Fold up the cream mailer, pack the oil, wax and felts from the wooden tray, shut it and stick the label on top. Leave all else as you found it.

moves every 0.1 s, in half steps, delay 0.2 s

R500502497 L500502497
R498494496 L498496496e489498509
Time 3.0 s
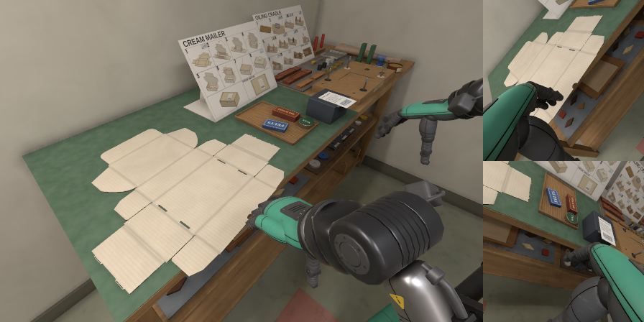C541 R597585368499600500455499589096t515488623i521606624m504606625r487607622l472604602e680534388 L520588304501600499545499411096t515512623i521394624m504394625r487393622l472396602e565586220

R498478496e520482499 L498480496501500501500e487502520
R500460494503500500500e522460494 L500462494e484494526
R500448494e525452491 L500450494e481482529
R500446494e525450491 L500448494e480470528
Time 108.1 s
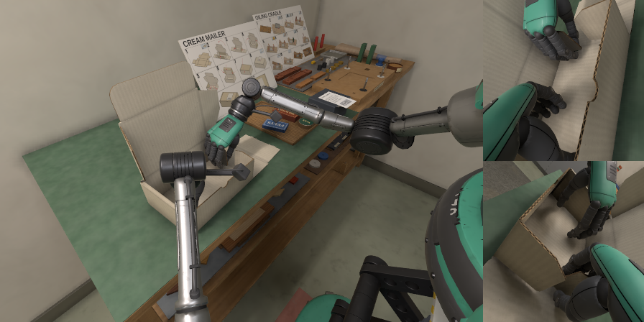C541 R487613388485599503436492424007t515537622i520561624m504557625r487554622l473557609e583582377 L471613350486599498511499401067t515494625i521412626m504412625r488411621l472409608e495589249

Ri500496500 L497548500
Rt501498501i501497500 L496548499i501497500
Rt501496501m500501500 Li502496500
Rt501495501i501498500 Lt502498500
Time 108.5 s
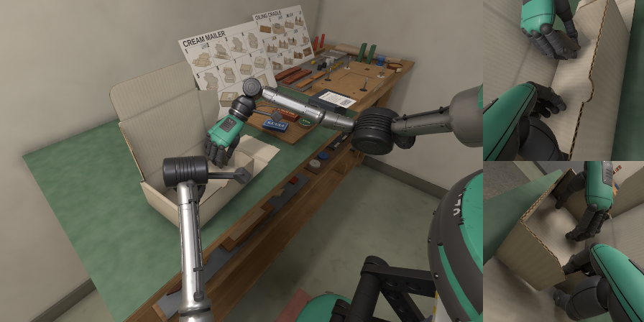C541 R488613388485599503435492424006t515539623i520562625m504557625r487554622l473557609e583582377 L472614351486599500511501401068t514496624i520415625m504412625r488411621l472409608e495589249

Lt503498500i503495500
Rt500494501i501499500
Rt501496501i501498500 L496546499t503497501i503495500
Rt501498501i501497500m500499500 Li503495500
Rt501500501 Lt503497501
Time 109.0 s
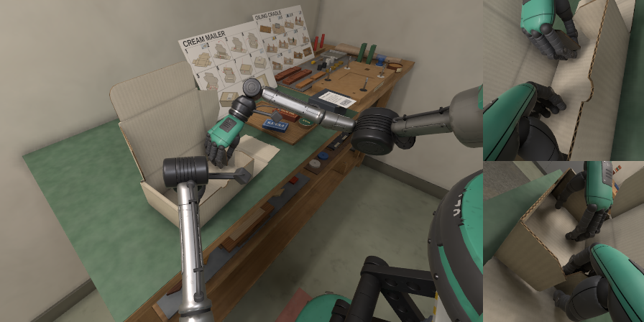C541 R487613388484599503435492424007t515538622i520562624m504557625r487554622l473557609e583582377 L472614351486599499511501401068t514495624i520413625m504412625r488411621l472409608e495589249

Ri501496500 Li503494501
Lt504497501
Rt501498501i501497500
R504542507t501497501m500501500r500501500
R504532507t500496501i501499500m500503500r500504500l500503500 Lt504497501i503493500
R504520507t500492501i501502500m500507500r500508500l500508500
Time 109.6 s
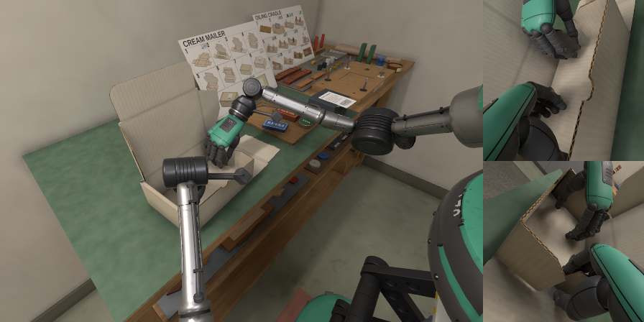C541 R488613388485599503435492424006t515538623i520562625m504557625r487554622l473557609e583582377 L472613351486599500511501401067t514495624i521413626m504412625r488411621l472409608e495589249

R504510507t500491502i501503501m500507501r500508500l500508500 L497546500
R503498508t501488503i501504501m500506501r500508500l500508500 L497544500t504496501i503492500
R497486509t501487502i500504500m500504500r500506500l500506500 Li503491499
R496478507t501491501i500504500m500504500r500505500l500505500 Li503490499
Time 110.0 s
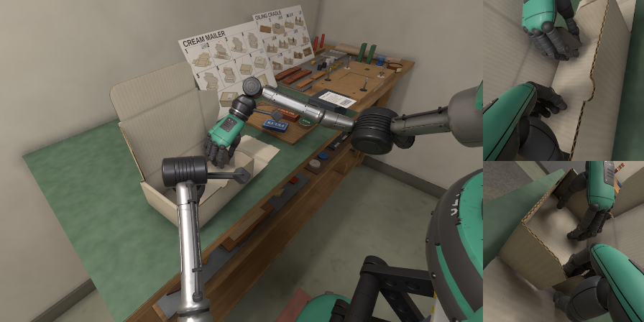C541 R489613388487599504435494424015t514534623i521564625m504564625r487563621l473565609e583582377 L471613351486599500511501401067t515496624i521414626m504412625r488411621l472409608e495589249

R497472506t500496500i500503500m500504500r500504500l500504500 Lt503495501
R500466506499504499500i500502500m500503500r500503500l500503500 Lt503494501i503489500
R506454503494508497500t500498500i500503500m500504500r500504500l500504500
R513442501490514496500i500504500 Lt502498500i501493500
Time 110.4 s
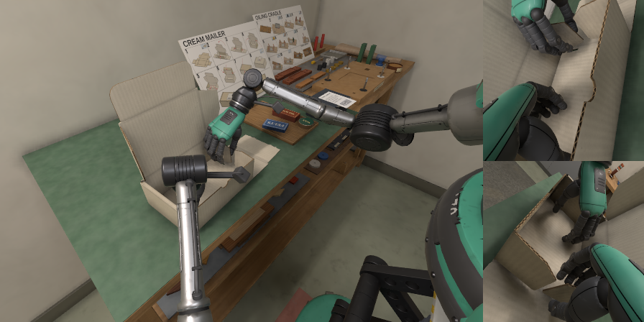C541 R489607389487599504435495424030t515524625i521569626m504569625r487569621l473571609e583581379 L471613351486599499511501401068t515496625i522413625m504412625r488411621l472409608e495589249

R520428499489520495500t500495500i500505500m500505500r500505500l500505500 Lt501495500i499501500m500502500
R518436501490520493500 Lt501490500i499506500m500503500
R507466501 Lt501484500i499508500m500504500
Ri500501500 Lt502485500i500506500m500502500
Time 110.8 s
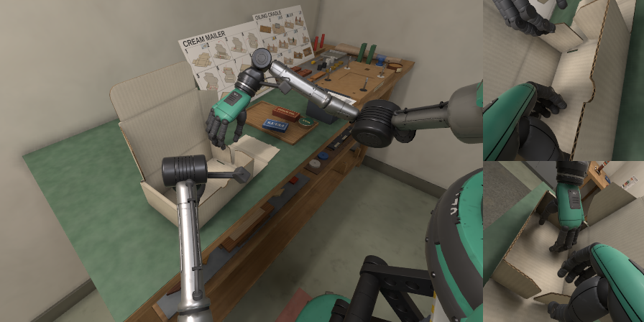C541 R493593388490599500427492432039t515520625i521574625m504574625r487574622l473576609e585579381 L472613352486599500511501401069t514497624i521413625m504413625r488411621l472409608e495589249

R494508503499500499500 Lt502488500i501505500
Lt502491500i501503500m500499500
Ri500501500 Lm500498500
Rt500494501i499508502m500492497r500496499l500499500
Rt500483501i497519501m501475479r501481489l502487498
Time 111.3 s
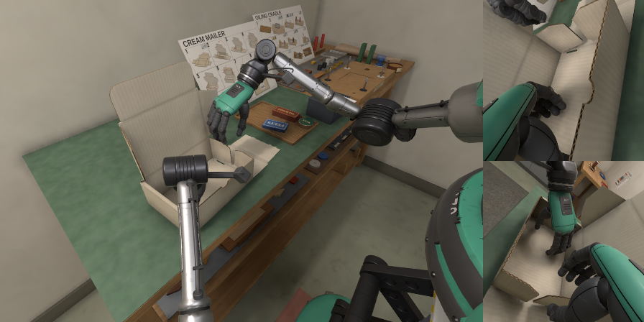C541 R494590388491600498425492435042t515518625i521575625m504575625r487576622l473578609e585579382 L472614352486599499511501401068t513497624i520413625m504415625r488411621l472409608e495589249

Rt500476499i495522499m502472463r502468470l505468484
Rt500477497i495521496m502481459r503471456l506464463
Ri497512497m501493476r502486460l504478459
Rm500497490r501497480l501494472
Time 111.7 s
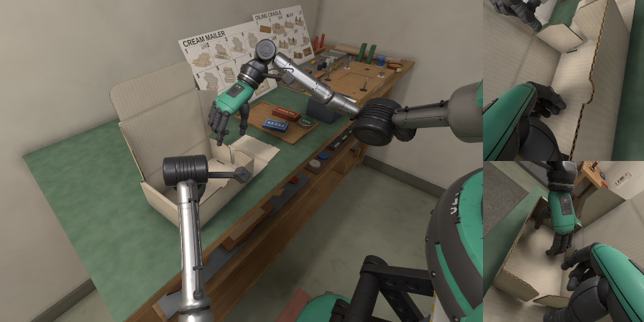C541 R494590388491600498425492435055t515502626i518594627m505550603r488554607l476560604e585579382 L472614352486599499511501401069t513497624i520413625m504414625r488411621l472409608e495589249

Rm500500494l500501487
Rr500500498l500501496
Rt500504501i500494502l500501497 Lt502492501i501502501
R511512529503514500500t500505502r500500498 Lt502494501i501501501
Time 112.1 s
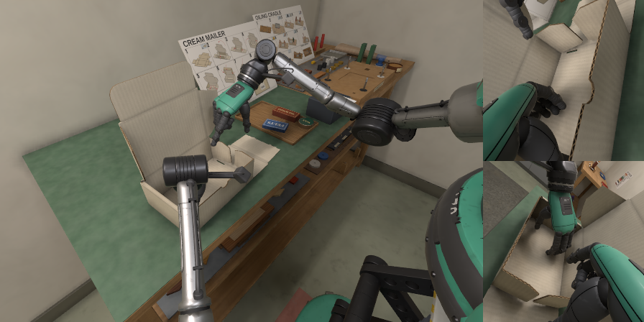C541 R494590388491600498425492434071t515488623i515606624m506543577r490539570l479538562e585579382 L472614352486599500511501401069t513497624i520413625m504414625r488411621l472409608e495589249

R535522568507536504500t500505501i500495501r500501498l500500499 Lt502495501m500499500
R548526586509546505500t500503501i500497501 Li500500501
R545526581509542505500t500507501i500495501m500500499r500500498l500500499 Lt501496500
R532522563509534503500t500503500i500497500m500499500r500500499l501500500
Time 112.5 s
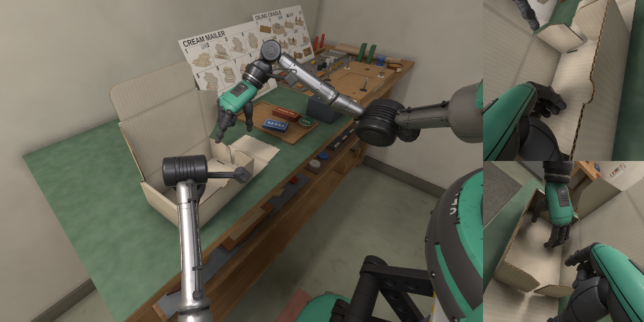C541 R497591393490599502418492443064t515493624i515600626m506544574r490540567l479539559e590580383 L472614352486599500511501401069t514497624i521413625m504413625r488411621l472409608e495589249

R521522547507526501500t500503499i500498499m500500501 Li501499500
R515522536504520501500t500502499i500499499m500500501l500500501 Lt502496501
R514524535503516500500t500504500i500497500 Lt502497501
R512526531503514500500t500505499i500495499 Lm500499500
